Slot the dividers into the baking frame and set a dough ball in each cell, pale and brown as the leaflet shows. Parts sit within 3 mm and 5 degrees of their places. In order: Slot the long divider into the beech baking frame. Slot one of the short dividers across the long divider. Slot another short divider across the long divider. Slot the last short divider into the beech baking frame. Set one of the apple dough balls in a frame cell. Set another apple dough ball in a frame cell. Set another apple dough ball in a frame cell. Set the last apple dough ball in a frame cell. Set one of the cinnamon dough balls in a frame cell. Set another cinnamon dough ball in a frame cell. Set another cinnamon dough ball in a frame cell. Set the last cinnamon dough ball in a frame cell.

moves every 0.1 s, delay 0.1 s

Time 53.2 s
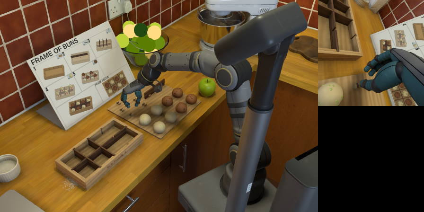C539 R476709512499600504400499498017t513524605i521554605m506554605e555639461

R524500553498527500500
R523500553499527500500
R523500553499527500500
R523500553499526500500
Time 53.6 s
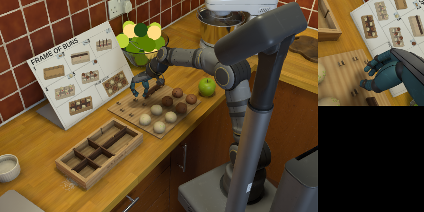C539 R483709529499600502404499527017t513524605i521554605m506554605e555641464

R523500554499526500500
R523502552499526500500
R520506546499521500500
R516511536499516500500
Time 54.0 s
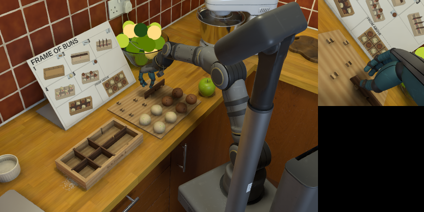C539 R490709545500600500415500552017t513524605i521554605m506554605e554644468

R511510523
R506507513
hold
R501501502
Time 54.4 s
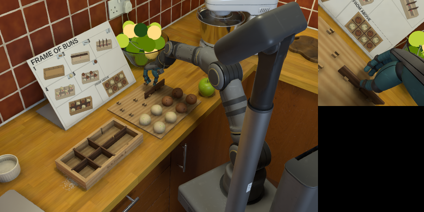C539 R493712552500600500420500561017t513524605i521554605m506554605e552647472

hold
hold
R500509499
R500519499501501500500t500504500i499497500m500497500
R500527499t500506500i499494500m500495500
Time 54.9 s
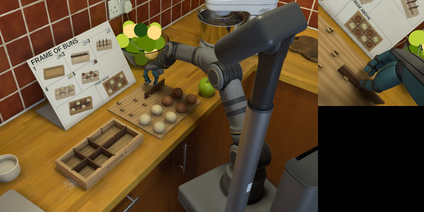C539 R493713552500600500421500561017t513524605i521554605m506554605e552647472

R500528499t500506500
R500521500500500500500t500506500i500494500m500495500
Rt500506500i500494500m500495500
Rt500506500i500494500m500495500
